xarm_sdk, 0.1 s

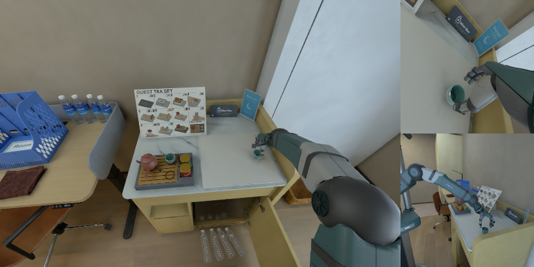R 512 526 72, 5 -4 -100, 59 80 0, 61, tips 15 8 125, 24 85 125, 7 85 125. Base. Head 60 45. Camera -19 244 695, 35 62 -70, 87 -50 0
arm.set_servo_cartesian([511.5, 526.4, 72.0, -179.9, 3.9, 143.6])
arm.set_gripper_position(543)
arm.move_thumb(15.3, 8.4, 124.6)
arm.move_index(23.9, 84.9, 125.3)
arm.move_middle(6.9, 84.7, 125.1)
base.move(0.0, 0.0, 0.0)
head.move(60.1, 44.6)

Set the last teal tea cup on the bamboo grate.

arm.set_servo_cartesian([511.2, 526.0, 68.0, -179.9, 3.9, 143.7])
arm.set_gripper_position(545)
arm.move_thumb(15.6, 8.4, 124.5)
arm.move_index(23.9, 85.1, 125.3)
arm.move_middle(6.8, 84.9, 125.2)
base.move(0.1, 0.0, 0.0)
head.move(60.0, 44.6)
